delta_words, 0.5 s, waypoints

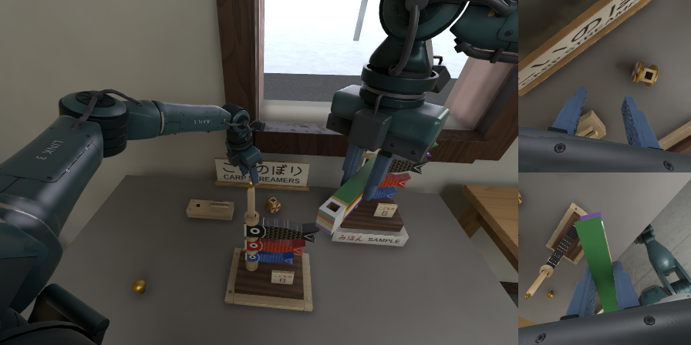R 138 224 249, -3 100 -5, 72 -1 -70, 21. L -29 478 572, 16 98 11, 60 -1 -80, 45. Base. Camera 595, 0 63 78, 100 0 0

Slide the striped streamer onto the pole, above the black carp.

R left 61 down 16 away 98 tipaway 1 cw 42 close 21 L right 1 away 1 tipaway 0 B500500500
